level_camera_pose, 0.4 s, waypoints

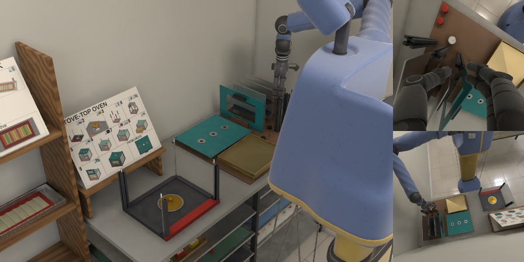R 399 1198 2236, 0 100 -1, -33 -1 -94, 32, tips 0 -28 176, 15 27 178, -15 27 178. Base. Camera 1440, -1 54 84, 100 2 0
R600799809500600499467499406032t500500500i500500500m500500500 B500500500

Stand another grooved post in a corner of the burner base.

R599810809500600500467500406032
